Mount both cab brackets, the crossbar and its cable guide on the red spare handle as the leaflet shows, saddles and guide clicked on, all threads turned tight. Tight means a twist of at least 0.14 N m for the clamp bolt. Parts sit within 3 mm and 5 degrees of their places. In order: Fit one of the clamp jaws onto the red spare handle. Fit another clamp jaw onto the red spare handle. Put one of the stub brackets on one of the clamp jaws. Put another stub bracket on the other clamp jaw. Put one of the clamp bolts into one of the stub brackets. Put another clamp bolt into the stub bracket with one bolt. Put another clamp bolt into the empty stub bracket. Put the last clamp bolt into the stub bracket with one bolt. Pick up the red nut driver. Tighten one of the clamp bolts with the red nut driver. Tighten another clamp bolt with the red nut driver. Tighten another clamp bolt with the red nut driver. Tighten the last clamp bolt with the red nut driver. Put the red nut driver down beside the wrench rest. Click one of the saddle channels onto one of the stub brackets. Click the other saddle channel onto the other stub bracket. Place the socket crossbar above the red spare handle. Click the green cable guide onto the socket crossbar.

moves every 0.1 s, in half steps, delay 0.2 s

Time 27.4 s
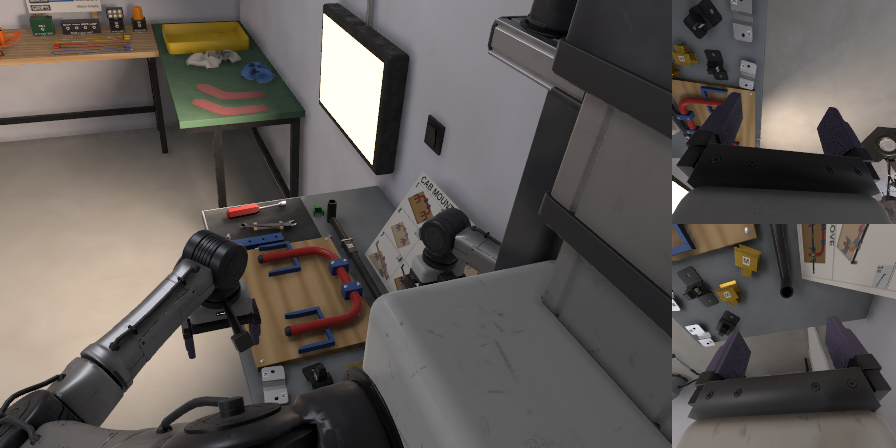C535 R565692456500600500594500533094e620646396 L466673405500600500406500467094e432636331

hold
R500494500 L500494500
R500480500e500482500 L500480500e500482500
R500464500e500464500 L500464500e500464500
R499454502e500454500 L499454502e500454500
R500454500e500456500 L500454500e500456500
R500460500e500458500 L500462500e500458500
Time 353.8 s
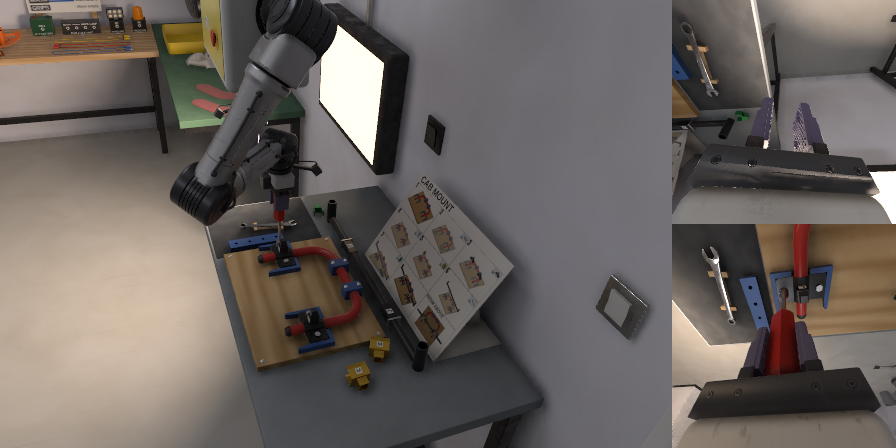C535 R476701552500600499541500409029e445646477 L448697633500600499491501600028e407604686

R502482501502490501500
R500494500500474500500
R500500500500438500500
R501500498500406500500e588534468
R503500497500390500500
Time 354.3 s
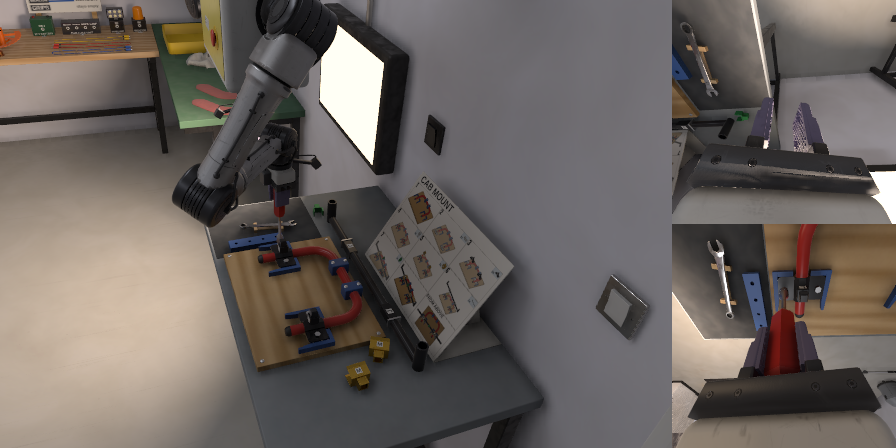C535 R476698552500600500561500420029e450647475 L448697633500600499491501600028e407604686

R503500497500388500500
R501500498500388500500
R503500499500388500500
R502500501500386500500
R502500501500388500500
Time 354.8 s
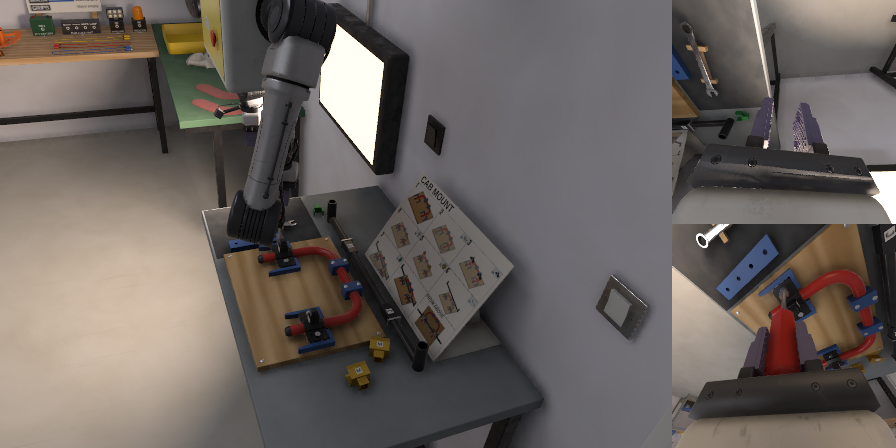C535 R477698551501600501598499522029e477655470 L448697633500600499491501600028e407604686

R502500501498388499500
R502498501498388499500
R501498503499388502500
R501500503499388502500
R501500503500388500500
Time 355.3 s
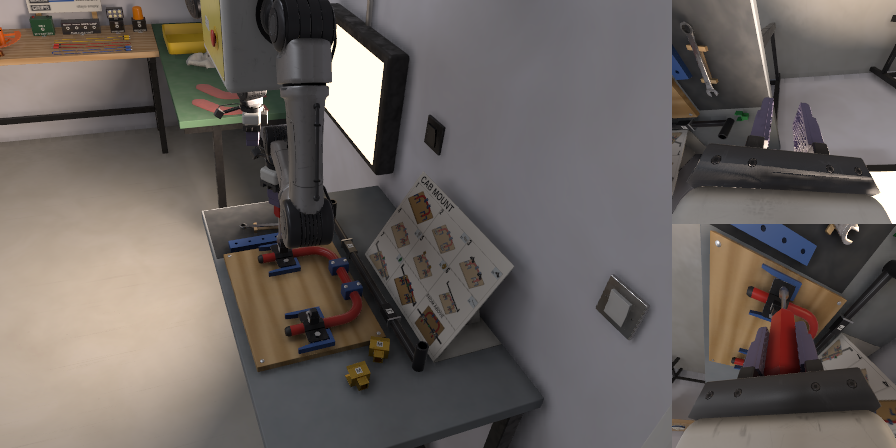C535 R477698552500600500529500596029e503657474 L448697633500600499491501600028e407604686

R501500504500388500500
R499498504500388500500
R499498502499390502500
R497498501499388502500
R499500502500388500500
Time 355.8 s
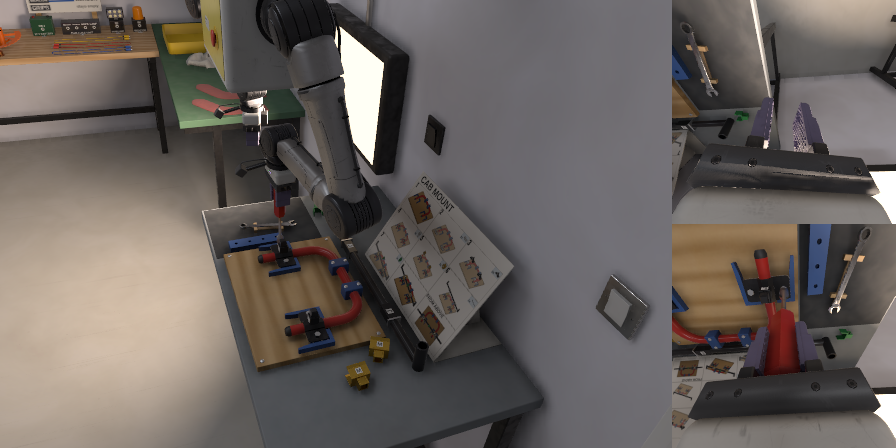C535 R477698552500600500432500573029e525654486 L448697633500600499491501600028e407604686

R499500504500388500500
R497500501499396502500
R499498502499436502500
R500498500500478500500
R497498501500496500500
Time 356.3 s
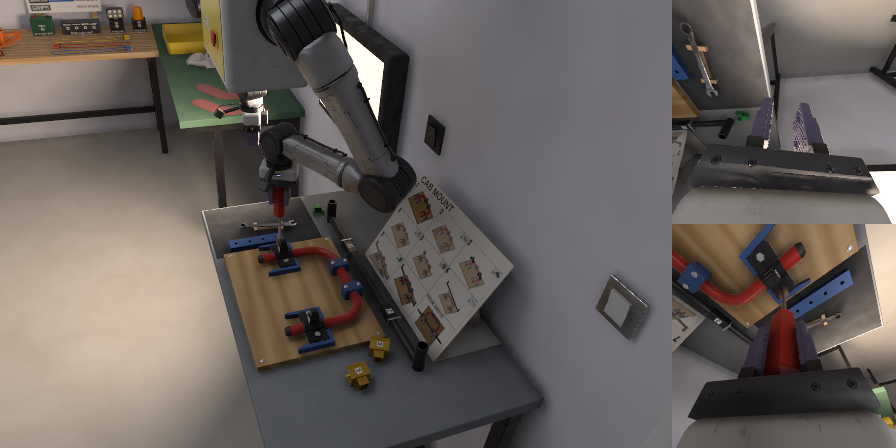C535 R477698553500600500400500500029e541648503 L448697633500600499491501600028e407604686

hold
hold
R500512500
R498524499
R498518499
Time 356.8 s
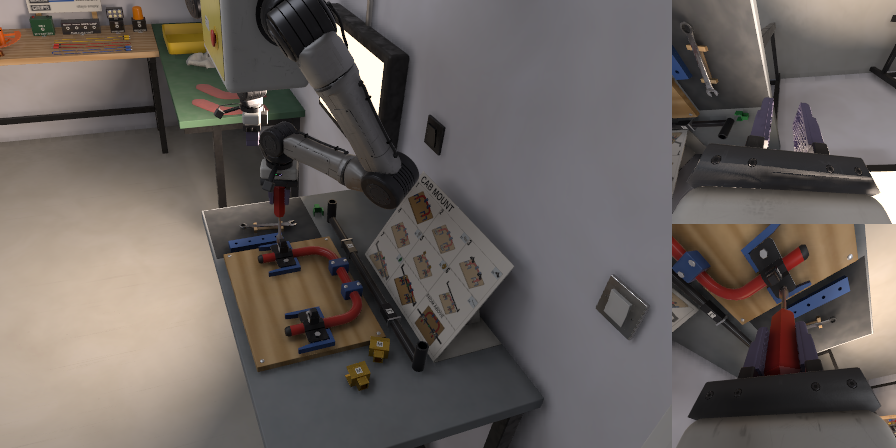C535 R477699553500600500400500500029e541648503 L448697633500600499491501600028e407604686

R500506500
hold
hold
R500498500502548501500
R502498501502596501500
R500500500500614500500e428530425
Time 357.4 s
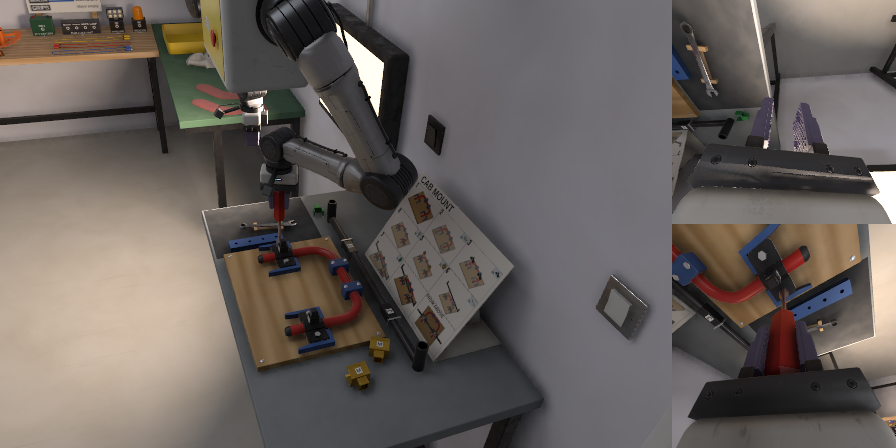C535 R477701553500600500401500513029e539649500 L448697633500600499491501600028e407604686

R500500500500614500500
R500500500500614500500
R501500498502616501500
R501500498502616501500
R500500500502614501500
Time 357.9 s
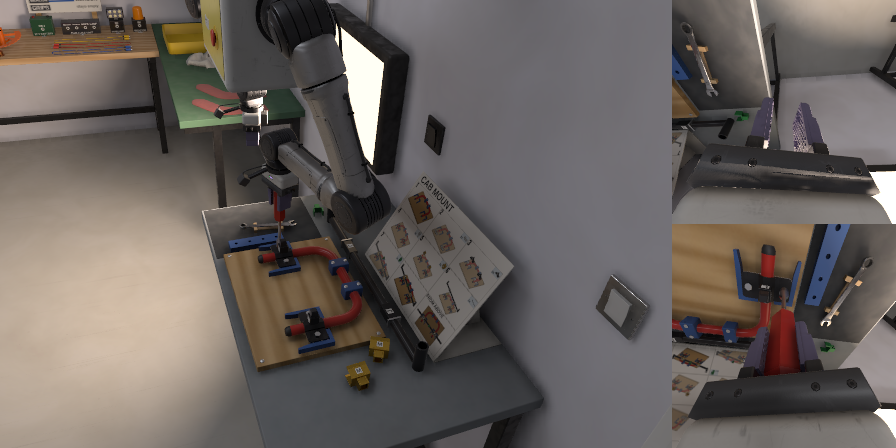C535 R477701552500600500454500589029e519655482 L448697633500600499491501600028e407604686

R500498500500614500500
R498498499500616500500
R498500499502614501500
R498500499502614501500
R498500499500616500500
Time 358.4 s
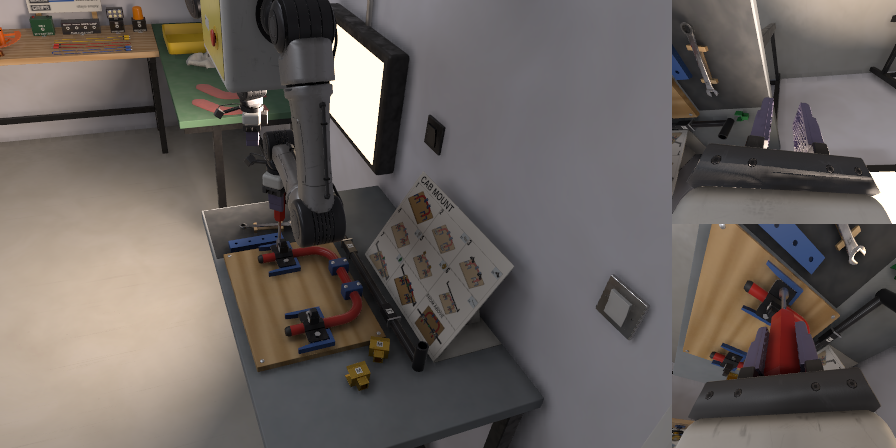C535 R477701552500600500565500576029e496657472 L448697633500600499491501600028e407604686

R497498501500614500500
R497498501500614500500
R499498502502614501500
R499498502502614501500
R499498502502614501500
